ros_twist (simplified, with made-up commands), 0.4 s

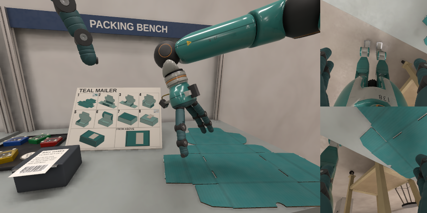R 388 -301 152, -38 -16 -91, 31 -95 4, 126, tips 0 -75 146, 12 74 147, -12 74 147. L 371 8 332, 0 0 -100, 0 -100 0, 126, tips 0 75 145, 12 -74 147, -12 -74 147. Base. Head -33 11. Camera 186 -51 297, 82 -54 -20, -55 -84 0

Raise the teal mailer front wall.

right_twist: {linear: {x: 0.000, y: 0.000, z: 0.000}, angular: {x: 0.00, y: 0.00, z: 0.00}}
right_gripper: {position: 0.126}
right_thumb: {thumb_x: 0.000, thumb_y: 0.000, thumb_z: 0.000}
right_index: {index_x: 0.000, index_y: 0.000, index_z: 0.000}
right_middle: {middle_x: 0.000, middle_y: 0.000, middle_z: 0.000}
left_twist: {linear: {x: 0.000, y: 0.000, z: 0.000}, angular: {x: 0.00, y: 0.00, z: 0.00}}
left_gripper: {position: 0.126}
left_thumb: {thumb_x: 0.000, thumb_y: 0.000, thumb_z: 0.000}
left_index: {index_x: 0.000, index_y: 0.000, index_z: 0.000}
left_middle: {middle_x: 0.000, middle_y: 0.000, middle_z: 0.000}
cmd_vel: {linear: {x: 0.031, y: 0.009}, angular: {z: -0.230}}
head: {pan: 0.00, tilt: 0.00}
